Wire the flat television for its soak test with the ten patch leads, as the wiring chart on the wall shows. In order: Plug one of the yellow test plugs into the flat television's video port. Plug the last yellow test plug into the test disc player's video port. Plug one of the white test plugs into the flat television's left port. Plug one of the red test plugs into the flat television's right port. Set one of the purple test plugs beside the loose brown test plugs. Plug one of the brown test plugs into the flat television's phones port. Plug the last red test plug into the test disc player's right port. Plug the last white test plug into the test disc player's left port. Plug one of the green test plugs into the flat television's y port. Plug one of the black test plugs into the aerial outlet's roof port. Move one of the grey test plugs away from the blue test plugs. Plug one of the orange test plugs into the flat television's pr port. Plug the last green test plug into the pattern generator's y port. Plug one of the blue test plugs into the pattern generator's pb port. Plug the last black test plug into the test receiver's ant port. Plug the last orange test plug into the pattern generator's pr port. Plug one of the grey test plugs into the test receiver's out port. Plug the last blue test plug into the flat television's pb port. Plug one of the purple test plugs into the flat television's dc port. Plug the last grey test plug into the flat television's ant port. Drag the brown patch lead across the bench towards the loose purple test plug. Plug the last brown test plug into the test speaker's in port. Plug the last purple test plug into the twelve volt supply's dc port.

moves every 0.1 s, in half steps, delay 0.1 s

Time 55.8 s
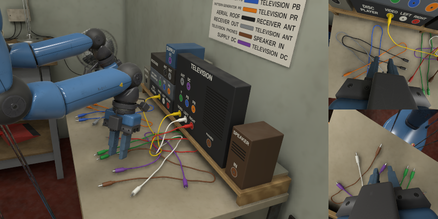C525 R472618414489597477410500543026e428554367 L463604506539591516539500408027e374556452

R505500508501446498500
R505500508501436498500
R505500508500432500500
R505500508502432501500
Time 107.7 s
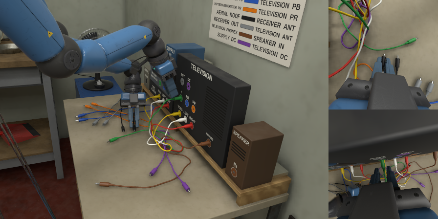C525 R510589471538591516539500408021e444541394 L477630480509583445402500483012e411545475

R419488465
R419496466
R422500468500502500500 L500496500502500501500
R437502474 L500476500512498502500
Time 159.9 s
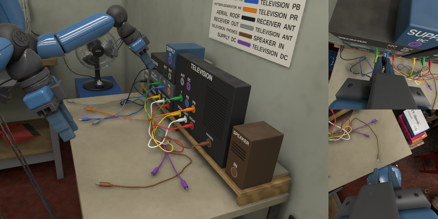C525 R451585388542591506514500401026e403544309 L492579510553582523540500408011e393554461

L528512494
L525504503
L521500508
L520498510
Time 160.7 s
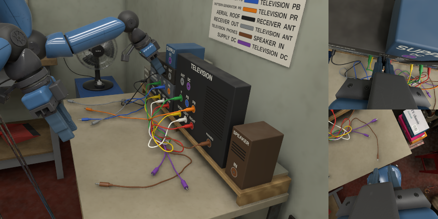C525 R450585387542590506514500401026e403544309 L501582509552582523541500409011e400551464

L509498505
L501498503
L501498503
L501498503
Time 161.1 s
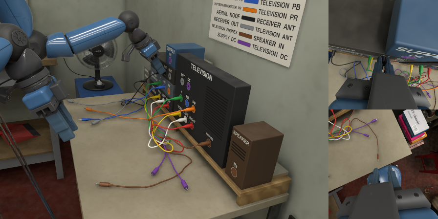C525 R451585388542591506514500401026e403544309 L501582509552582523541500409011e399552463

hold
hold
L502498501500500500511
hold
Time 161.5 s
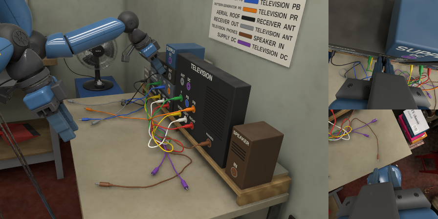C525 R451585388542591506514500401026e403544309 L501582509553582524541500409011e399552463

hold
hold
L500500500
hold
L491490496
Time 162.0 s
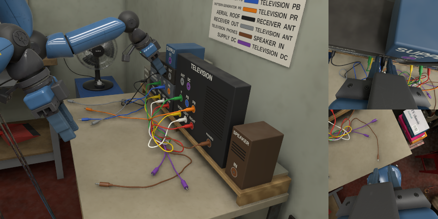C525 R451585388542591506514500401026e403544309 L501582509553582524541500409022e399552463

L474472490
L450466485500492500505
L427472483499482502500
L418492490499464504500
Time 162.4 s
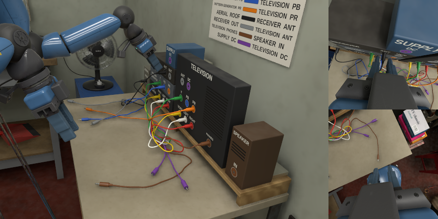C525 R451585388542591506514500401026e403544309 L496578508552581525543500410022e395553461

L422522507496444505500
L431542516495434507500
L435546520493430506500
L433546519493428506500
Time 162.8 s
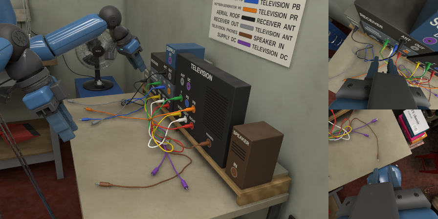C525 R451585388542591506514500401026e403544309 L479581508537584540573500432027e386555456

L431546516493428506500
L432544515492430503500
L430542514493430502500
L431544512493428502500
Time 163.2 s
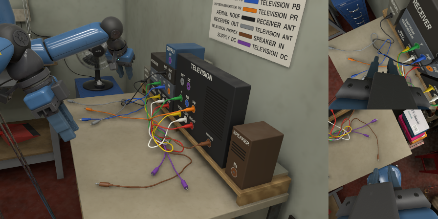C525 R451585388542591506514500401026e403544309 L464591512510587548598500480027e385556456

L434544511492430499500
L436544512493430497500
L434544509493430497500
L435542507493430497500
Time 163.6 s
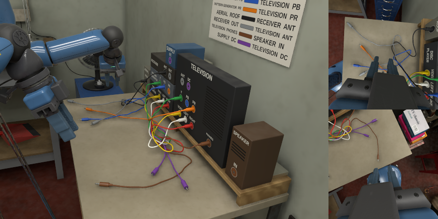C525 R451585388542591506514500401026e403544309 L449601514486590541594500533027e385555457

L435542507493430495500
L438542506493430495500
L440544507496430494500
L448538508498438495500
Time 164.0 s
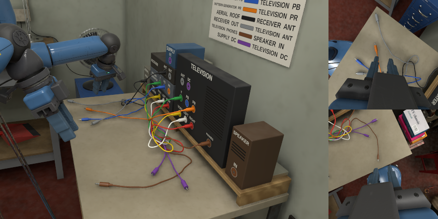C525 R451585388542591506514500401026e403544309 L435610516471593524563500577027e385555458

L457530505498452495500
L474518501499470497500
L489506500500486500500
hold
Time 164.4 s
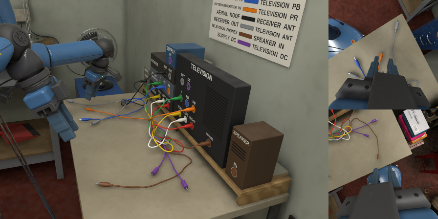C525 R451585388542591506514500401026e403544309 L425617517467594511531500595027e384555460

hold
hold
hold
L499514497503506508500
L497530497505508519500
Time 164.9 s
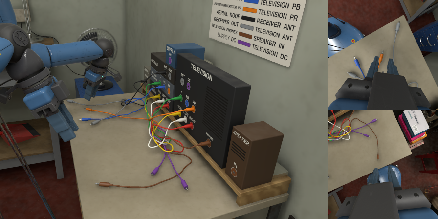C525 R451585388542591506514500401026e403544309 L425617517467594510529500596027e384555460

L497542497509510527500
L500548496511512528500
L500542496509508521500
L499530497505504510500
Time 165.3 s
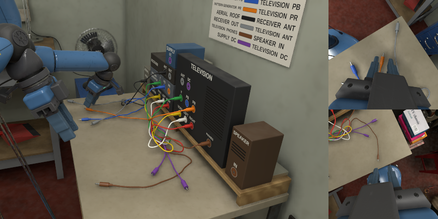C525 R451585388542591506514500401026e403544309 L424626516452585519536500593027e389554462

L498514499
L498504499500500500473
hold
hold
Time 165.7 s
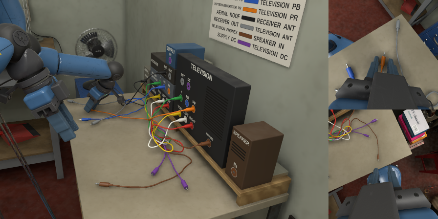C525 R451585388542591506514500401026e403544309 L424630516448582521538500593027e392554463

hold
hold
hold
L500496500
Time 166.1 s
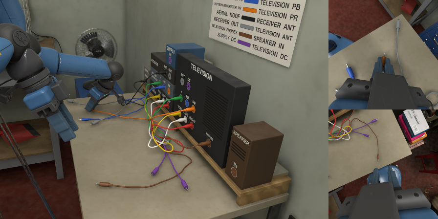C525 R451585388542591506514500401026e403544309 L424630516448583521538500593011e392554463

L500474500495502490500
L504450500491508479500
L519440496489526479500
L537440493491546486500
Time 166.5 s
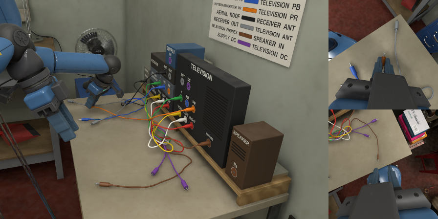C525 R451585388542591506514500401026e403544309 L425625516455587520540500592011e387555460

L549450489498560495500
L557464486502566501500
L563470486505570504500
L563470486505570504500
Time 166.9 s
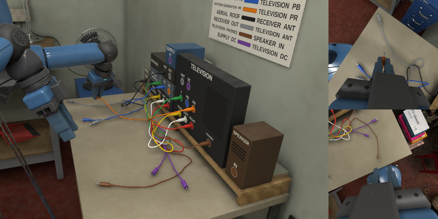C525 R451585388542591506514500401026e403544309 L435614514471590532574500567011e382556456

L561468485506568502500
L561468485504568500500
L562470483504570500500
L563470481506570500500
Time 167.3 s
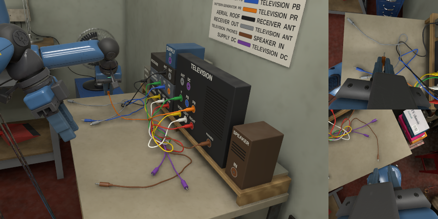C525 R451585388542591506514500401026e403544309 L449607511491588547598500520011e380556454

L563470481506568500500
L564470480505568498500
L564470478505570498500
L562470477505570498500
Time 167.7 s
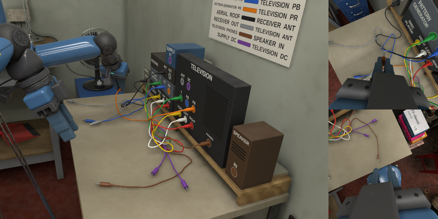C525 R451585388542591506514500401026e403544309 L463600506517586549595500468011e377556453

L563470475504570495500
L565470476504570495500
L570474480504566495500
L574480486502558494500
